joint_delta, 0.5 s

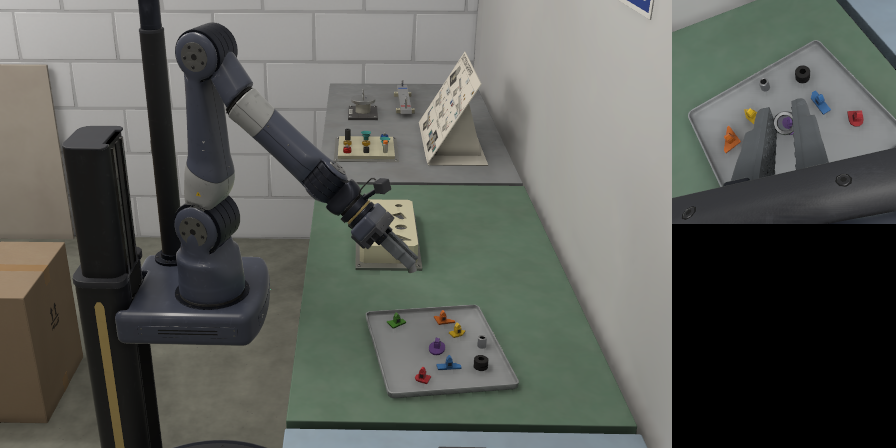R joints 19 9 119 73 -1 96, 483 -148 195, 74 -27 -62, -22 -96 15, 16. Torso joints 526. Base. Camera 399 -1549 930, -4 90 -43, 100 4 0

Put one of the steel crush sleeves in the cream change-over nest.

R259367557855300288484
